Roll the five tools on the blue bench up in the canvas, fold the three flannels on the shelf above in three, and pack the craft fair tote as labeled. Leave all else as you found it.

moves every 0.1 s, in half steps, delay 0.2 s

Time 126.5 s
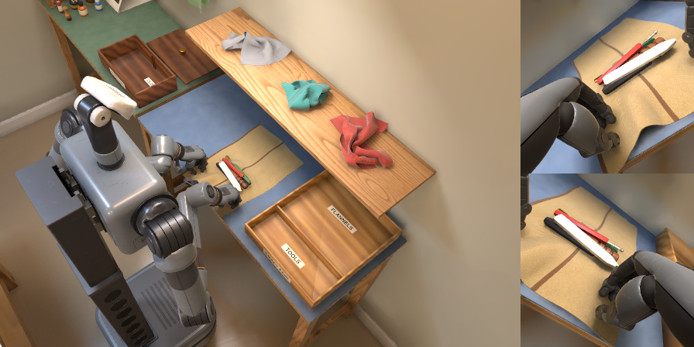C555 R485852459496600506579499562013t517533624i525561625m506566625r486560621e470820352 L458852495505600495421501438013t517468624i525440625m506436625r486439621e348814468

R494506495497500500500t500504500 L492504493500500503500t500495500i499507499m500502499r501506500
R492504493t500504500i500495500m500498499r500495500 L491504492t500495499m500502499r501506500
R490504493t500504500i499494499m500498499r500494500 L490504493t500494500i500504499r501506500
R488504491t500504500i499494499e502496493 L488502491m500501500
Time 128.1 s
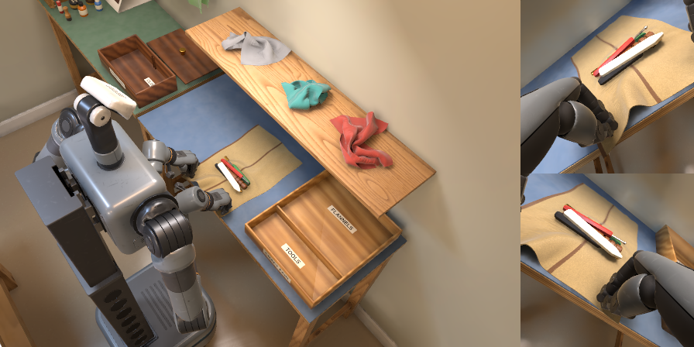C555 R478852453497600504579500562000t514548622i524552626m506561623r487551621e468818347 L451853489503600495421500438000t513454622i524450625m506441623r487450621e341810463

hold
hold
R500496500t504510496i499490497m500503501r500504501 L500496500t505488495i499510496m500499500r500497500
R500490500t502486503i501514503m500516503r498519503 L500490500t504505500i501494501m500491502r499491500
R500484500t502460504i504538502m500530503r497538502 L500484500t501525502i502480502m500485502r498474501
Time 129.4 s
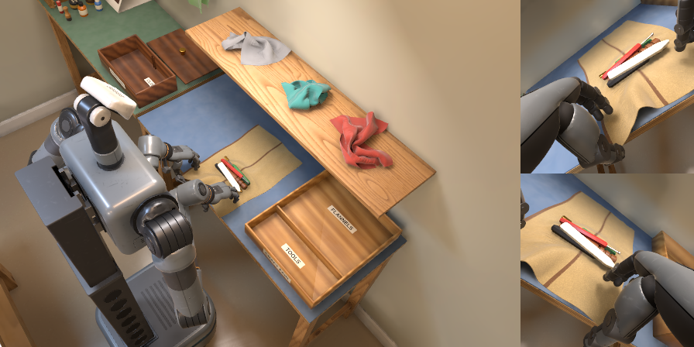C555 R480845457497600504579500562083t517496623i528595627m506598625r483598621e468820352 L449847491505600495422501438049t517486623i526421625m506420625r484420621e339807463

R513486523 L492498509e512506426
R508490514 Le515508441
R504496505
hold
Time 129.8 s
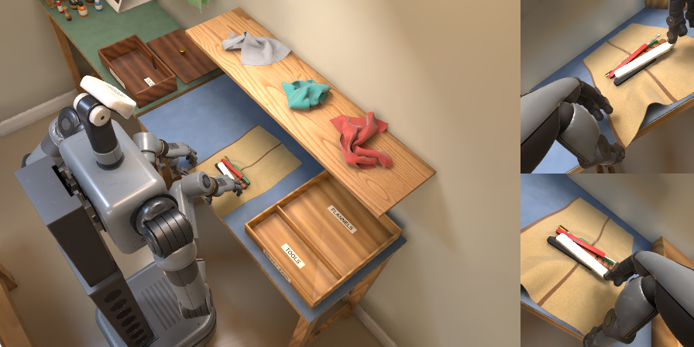C555 R483842462497600504579500562084t517496623i528596626m506598625r483598621e470822359 L446846494509599495422504438049t517486623i527420625m506420625r484420621e337806455

hold
hold
R500502500e508492497 L500502500
Re505484494 Le499484496
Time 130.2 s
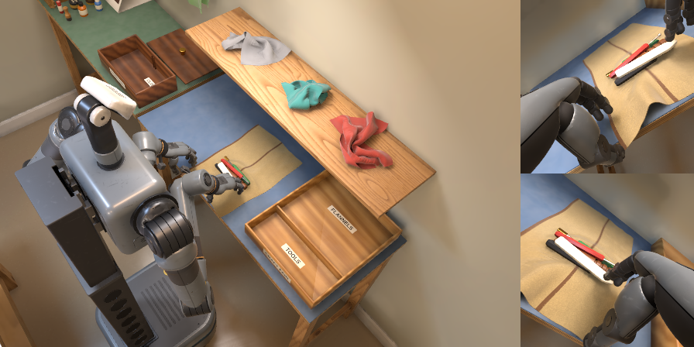C555 R483841463497600504579500562084t517496623i528596626m506598625r483598621e470822360 L446846494509599495422504438049t517486623i527420625m506420625r484420621e338806452

Re501474492 Le498474494
Re499468488 Le499468496
Re499462488 Le501464494
Re497462490 L502500499e501466494
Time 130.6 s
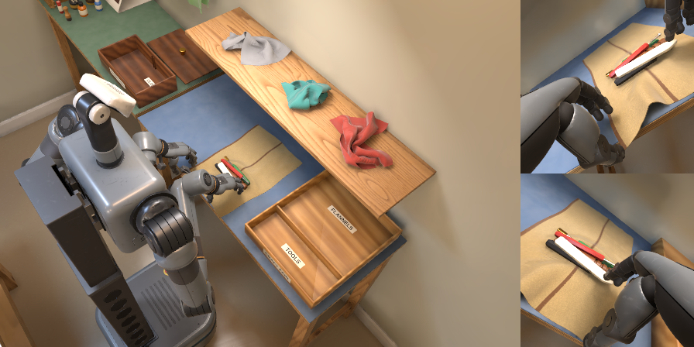C555 R483841463497600504579500562084t517496623i528596626m506598625r483598621e471819359 L446846494509599495422504438049t517486623i527420625m506420625r484420621e338803452

Re497466490 Le502468496
R502500499e500472493 Le502474496
Re499482496 L500498500
hold
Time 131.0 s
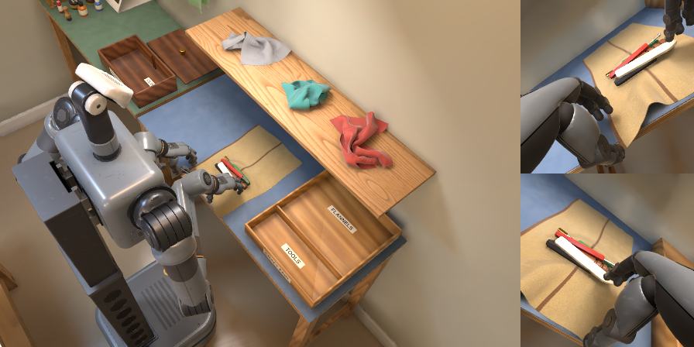C555 R483841463497600504579500562084t517496623i528596626m506598625r483598621e471811357 L446846494509599495422504438049t517486623i527420625m506420625r484420621e339796451

hold
L500500500
hold
hold
R502498509 L497498502500500497500
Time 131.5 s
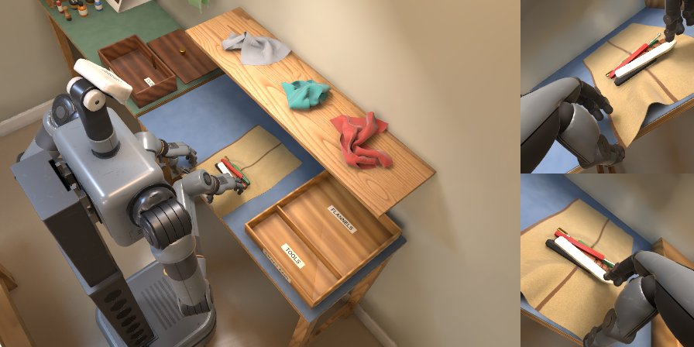C555 R483841462497600504579500562084t517496623i528596626m506598625r483598621e470809356 L446846494509599495422504438049t517486623i527420625m506420625r484420621e339794451

R504496522 L495498504
R508494537 L493498508499500496500
R509494548 L492498509499500496500
R511494552 L490498510499498496500
R512496549 L490498510499498496500
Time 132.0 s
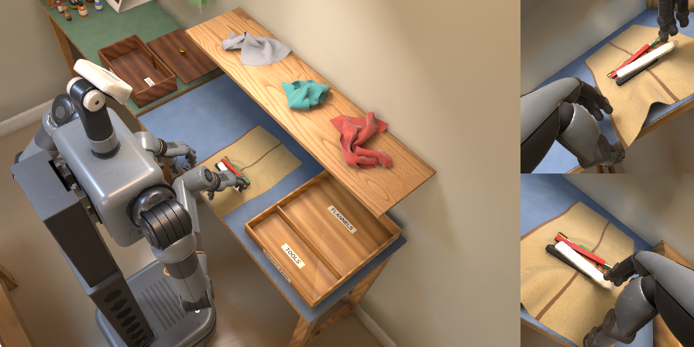C555 R484841467497600504579500562084t517496623i528596626m506598625r483598621e471810361 L445846494511599495422506438049t517486623i527420625m506420625r484420621e338793451

R513500548 L490498507499500496500
R516502548 L492498506499500496500
R517504545 L495498506
R516504541e516494538
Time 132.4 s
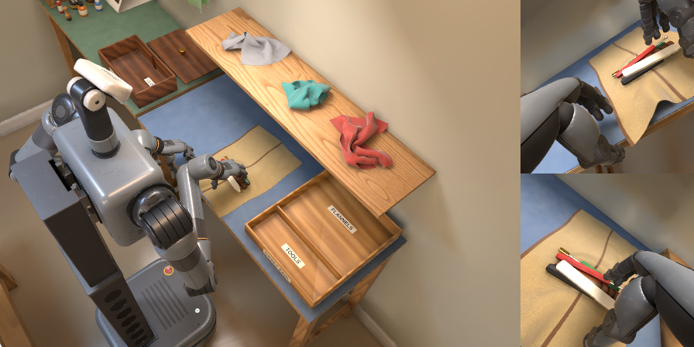C555 R487840478497600504579500562084t517496623i528596626m506598625r483598621e473811372 L443846496515599495422508437049t517486623i527420625m506420625r484420621e335791451

R515504536500500500500e518494534
R513504530e523492527
R509504518e528492517
R504502509e523492507
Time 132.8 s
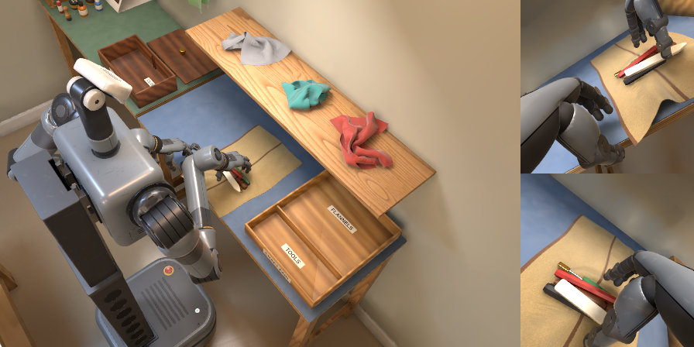C555 R490841487497600504579500562084t517496623i528596626m506598625r483598621e476810381 L443845497516599494423509437049t517486623i527420625m506420625r484420621e334790451

Re511496502
hold
hold
R500506500
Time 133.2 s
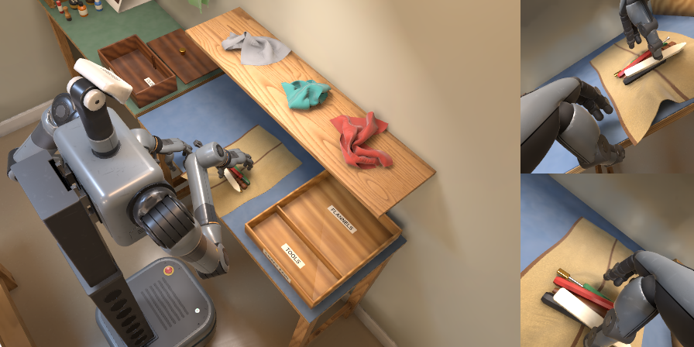C555 R491842489497600504579500562084t517496623i528596626m506598625r483598621e480809383 L443845497516599494423509437049t517486623i527420625m506420625r484420621e334790451

R502514499
R502522499
R500528500
R500528500
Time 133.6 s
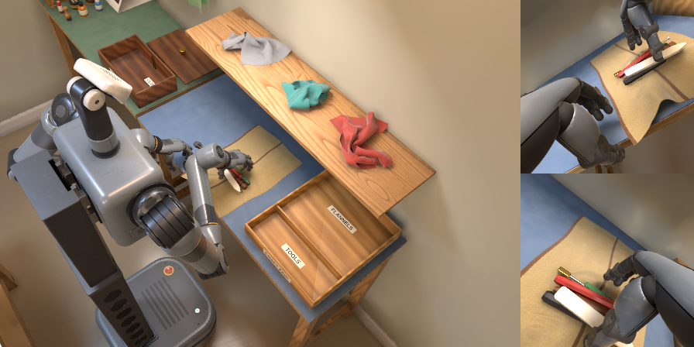C555 R491844489497600504579500562084t517496623i528596626m506598625r483598621e480809383 L443845497516599494423509437049t517486623i527420625m506420625r484420621e334790451

R500524500
R500518500
R500514500
R499512498
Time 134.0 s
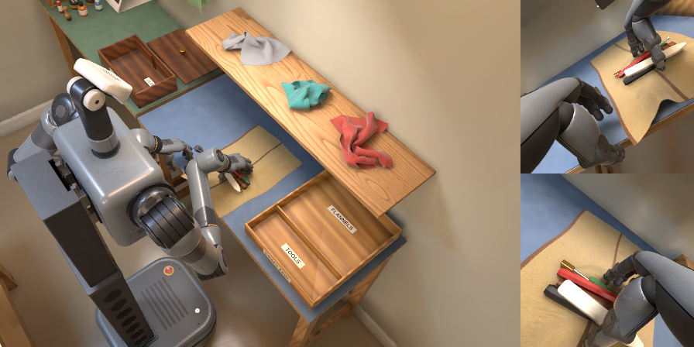C555 R491849489497600504579500562084t517496623i528596626m506598625r483598621e479809382 L443845497516599494423509437049t517486623i527420625m506420625r484420621e334790451

R499510498
R499508498
hold
R496502498
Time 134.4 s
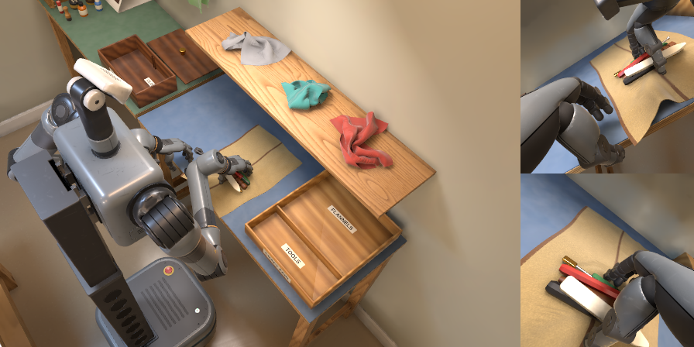C555 R491851489497600504579500562084t517496623i528596626m506598625r483598621e479809382 L443845497516599494423509437049t517486623i527420625m506420625r484420621e334790451

R495502496
R492502493
R491500492i500505497
R491500492
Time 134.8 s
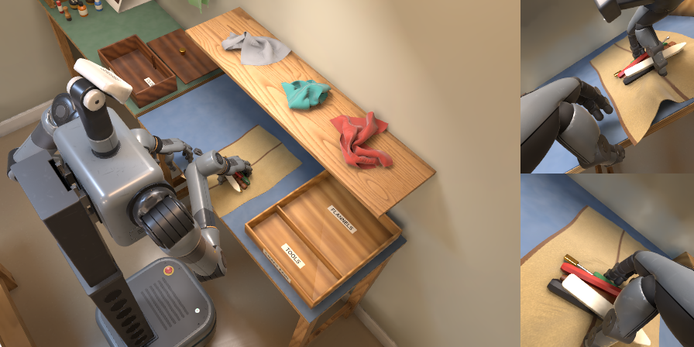C555 R491852489497600504579500562085t517496623i528596626m506599624r483598621e478810381 L443845497516599494423509437049t517486623i527420625m506420625r484420621e334790451

R491500492
R491500494i500499499m500498500
R491502494i500498501
R490502493m500497500
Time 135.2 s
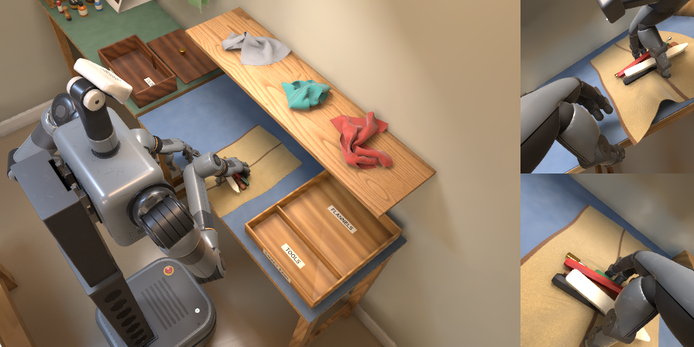C555 R488852487497600504579500562087t517496623i529600624m506600624r483598621e477810380 L443845497516599494423509437049t517486623i527420625m506420625r484420621e334790451

R490500490i500498501m500497501
R491500492
R491500494
R490502493m500496500
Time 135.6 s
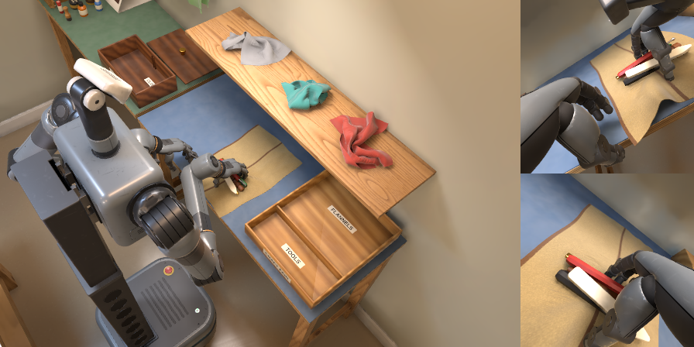C555 R487852486497600504579500562086t517496623i528598625m506599624r483598621e477810379 L443845497516599494423509437049t517486623i527420625m506420625r484420621e334790451

R490502493m500495500e502500493
R491502492
R492500493m500495500
hold
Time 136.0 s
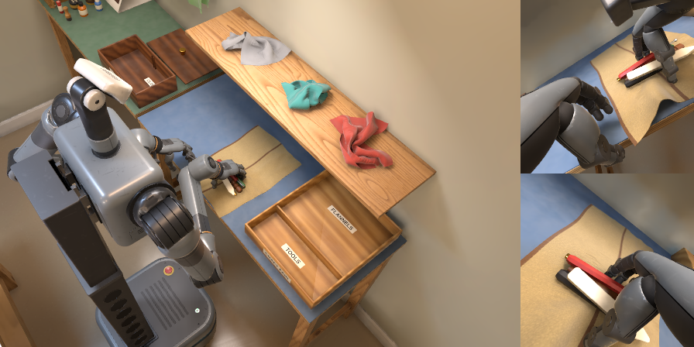C555 R485852484497600504579500562086t517496623i528598625m506599624r483598621e476810377 L443845497516599494423509437049t517486623i527420625m506420625r484420621e334790451

hold
R499502498m500496501
hold
hold
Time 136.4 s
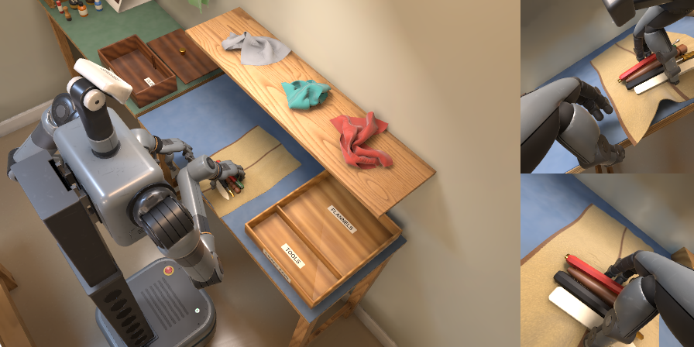C555 R484852484497600504579500562085t517496623i528598625m506597624r483598621e476810377 L443845497516599494423509437049t517486623i527420625m506420625r484420621e334790451

Rm500498500
hold
hold
R500500500
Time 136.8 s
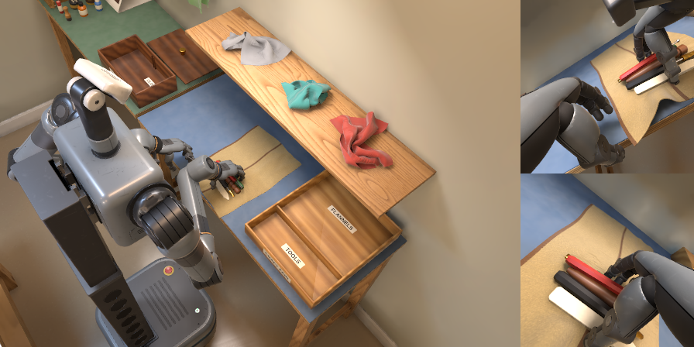C555 R484852484497600504579500562085t517496623i528598625m506597625r483598621e476810377 L443845497516599494423509437049t517486623i527420625m506420625r484420621e334790451

R500498500
R502496503
R506496505m500499500
R509498506m500501500
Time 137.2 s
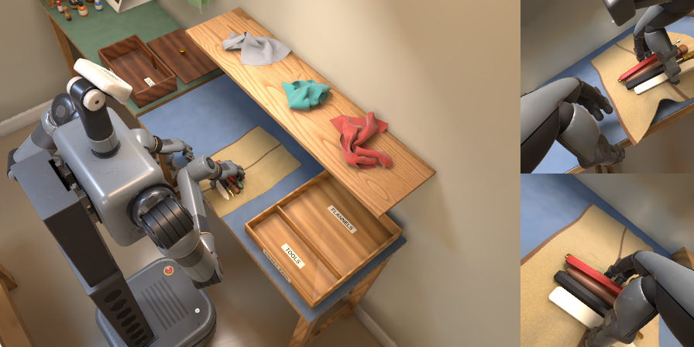C555 R484852484497600504579500562084t517496623i528598625m506596625r483598621e476810377 L443845497516599494423509437049t517486623i527420625m506420625r484420621e334790451

R510498507m500502500
R509498508m500502500
R510498510
R512500509
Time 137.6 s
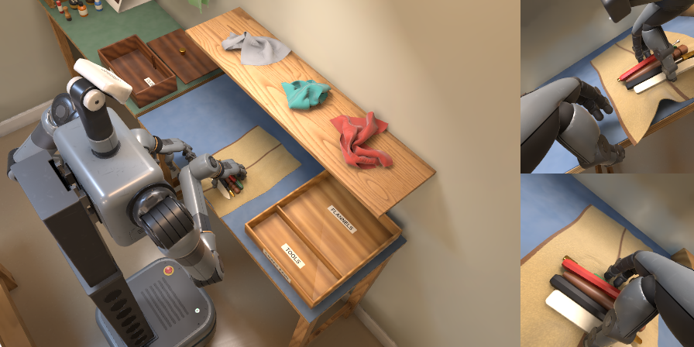C555 R486851485497600504579500562085t517495623i528598625m506597625r483598621e477810378 L443845497516599494423509437049t517486623i527420625m506420625r484420621e334790451

R512500509
R510500507
R510500507t499501501
R510500507
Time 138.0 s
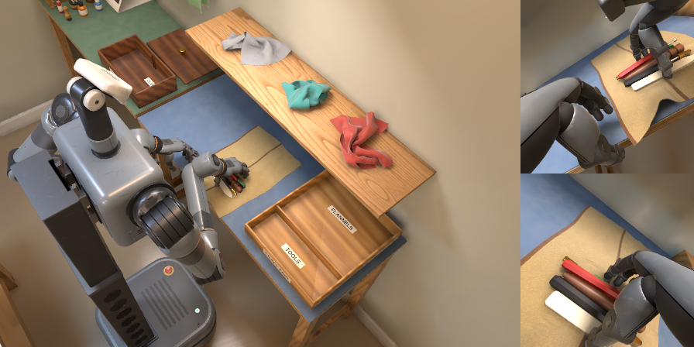C555 R488851487496600504579500562086t517495623i528598625m506598625r483598621e478810380 L443845497516599494423509437049t517486623i527420625m506420625r484420621e334790451

R508500507
R506496505
R504492502t500503501
R501484502t501503500
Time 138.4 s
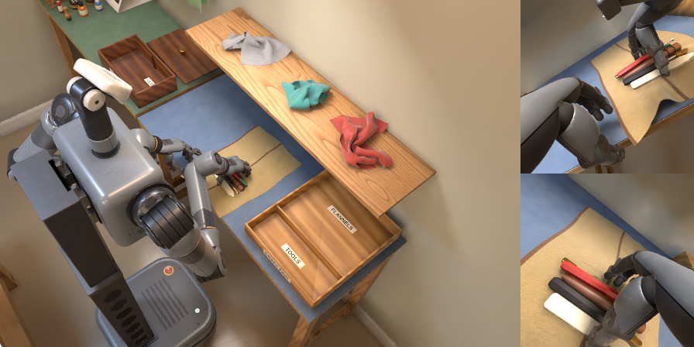C555 R490851488496600504579501562087t516494624i528598625m506598625r483598621e478810381 L443845497516599494423509437049t517486623i527420625m506420625r484420621e334790451

R499478498t501501500
R499470498
R500466500
R500468500
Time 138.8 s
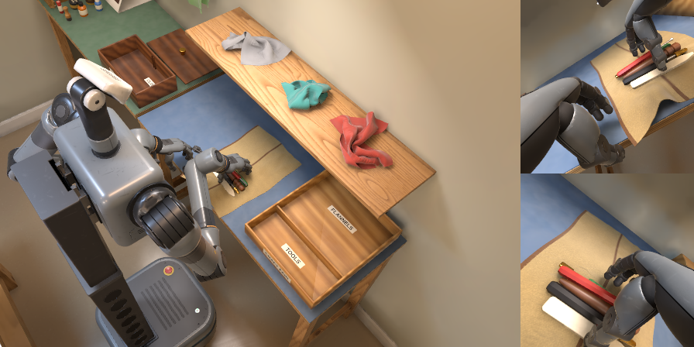C555 R490846488497600504579500562084t517497624i528598625m506598625r483598621e479810381 L443845497516599494423509437049t517486623i527420625m506420625r484420621e334790451

R500474500t500499500e508496504
R500482500
R500490500
hold
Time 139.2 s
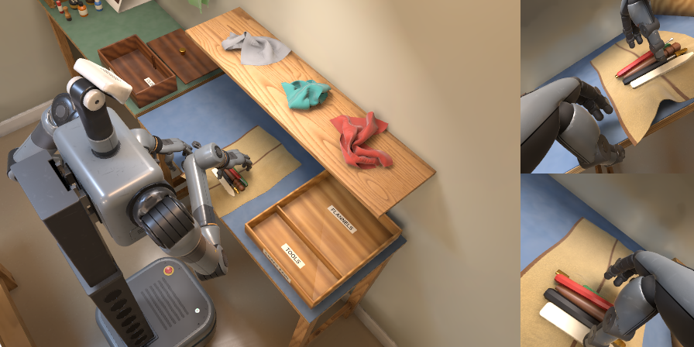C555 R490841488497600504579500562085t517495624i528598625m506598625r483598621e480809382 L443845497516599494423509437049t517486623i527420625m506420625r484420621e334790451

hold
hold
R500500493502500499500t500504500i499495500m500495500r501494500 Lt500495500i500505500m500505500r500505500
R500500483t500510500i499489500m500489500r501489500
R500500470503500498500t500510500i499489500m500488500r501488500 Lt500495500i500505500m500505500r500505500
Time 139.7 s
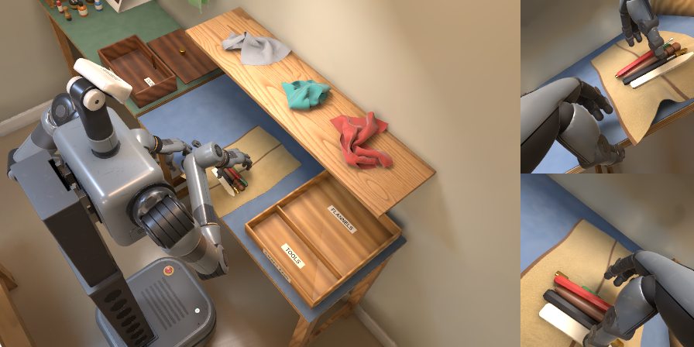C555 R490840488497600504579500562084t517496624i528596625m506597625r483597621e480809382 L443845497516599494423509437048t517486623i526421625m506421625r484420621e335790451

R501498464505500496500t500509499i499489500m500488500r501488500 Lt500496500i500504500m500504500r500505500
R502498476t500509499i499489500m500488500r501488500 L499500498t500501500i500501500m500501500e485492534
Rt500509500i499489500m500489500r501489500 Lt500495500i500503500m500502500e474484568
Rt500511500i500495500m500495500r500495500 Lt500499500i500501500e474478582
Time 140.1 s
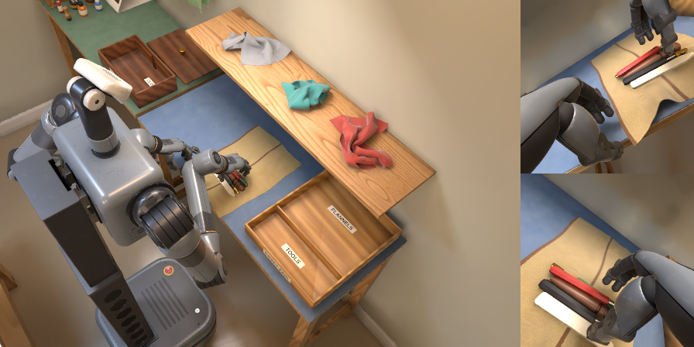C555 R490840482499600507579497562056t517509624i527582625m506581625r484581621e479809375 L443845497516599494423509437037t517481623i526427625m506427625r485427621e333789453

Rt500504500i500496500m500497500r500497500 L500502503t500496500i500503500m500502500e482476582
Rt500503500 Lt501489498i499507499m500504499e486474581
R499500498t500499500i500499500 L499500496t500499500i500499500m500501500e490472580
Rt500505499i500496499m500498499 Lt500502500i500498500m500499500e496468581
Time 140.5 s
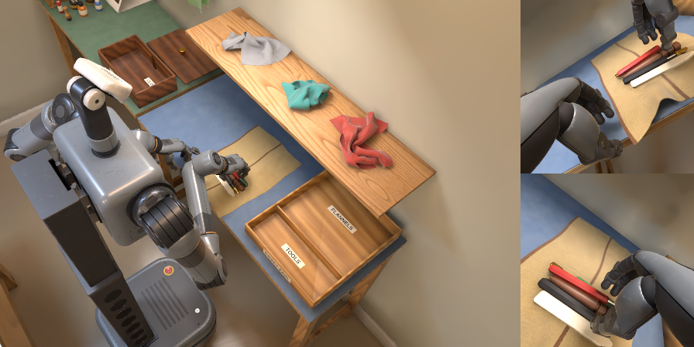C555 R490840482499600507579497562041t517517624i526575625m506575625r485575621e479809375 L443846497516599495423509437030t517476623i526430625m506429624r485428621e329784471

Rt500502500i500499500m500499500 Le502468579
R500500487502500499500t500504500i500498500m500498500 L500502500e503478553
R501500469504500499500t499500500i500501500m500501500 L500502497500500497500
R501498459506500498500i500501500m500501500 L506498488504500495500
